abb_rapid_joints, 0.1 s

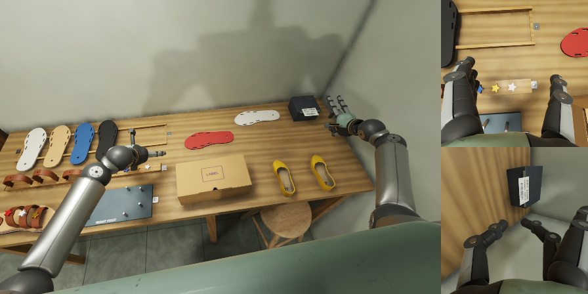R joints 13 29 27 62 -39 -29 17, 633 -593 934, 75 -7 -66, 66 -6 75, 22, tips 0 -21 145, 23 102 130, 0 19 147, -23 100 131. L joints 13 25 -25 89 -24 -53 134, 626 218 903, 59 -5 -81, -15 -99 -4, 126, tips 0 76 145, 23 -74 147, 0 -74 147, -23 -74 146. Torso joints 915. Base. Head -10 56. Camera 115 -11 1631, 55 -10 -83, -17 -99 0
T_ROB_R: MoveAbsJ [12.8,28.6,26.8,61.7,-39.5,-28.6,16.8], vmax, fine, tool0;
T_ROB_R: g_MoveTo 22.3;
T_ROB_R: Set_thumb [0.0,-20.9,144.6];
T_ROB_R: Set_index [23.0,101.6,130.1];
T_ROB_R: Set_middle [0.0,19.1,146.7];
T_ROB_R: Set_ring [-23.0,100.2,131.3];
T_ROB_L: MoveAbsJ [13.0,25.4,-24.8,89.3,-23.5,-53.4,134.5], vmax, fine, tool0;
T_ROB_L: g_MoveTo 126.1;
T_ROB_L: Set_thumb [0.0,75.9,145.2];
T_ROB_L: Set_index [23.0,-74.1,146.7];
T_ROB_L: Set_middle [0.0,-74.0,146.6];
T_ROB_L: Set_ring [-23.0,-73.7,146.4];
Set_torso [915.3];
Set_base [0.0,0.0,0.0];
Set_head [-9.9,55.9];

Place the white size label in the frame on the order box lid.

T_ROB_R: MoveAbsJ [12.4,28.6,27.1,62.5,-39.7,-28.8,17.1], vmax, fine, tool0;
T_ROB_R: g_MoveTo 23.0;
T_ROB_R: Set_thumb [0.0,-20.5,144.5];
T_ROB_R: Set_index [23.0,102.8,129.3];
T_ROB_R: Set_middle [0.0,19.4,146.8];
T_ROB_R: Set_ring [-23.0,103.7,127.9];
T_ROB_L: MoveAbsJ [12.7,25.6,-24.6,89.9,-23.6,-53.5,134.6], vmax, fine, tool0;
T_ROB_L: Set_thumb [0.0,75.7,145.3];
T_ROB_L: Set_index [23.0,-73.6,146.9];
T_ROB_L: Set_middle [0.0,-73.9,146.7];
T_ROB_L: Set_ring [-23.0,-73.5,146.6];
Set_base [32.6,-10.6,1.1];
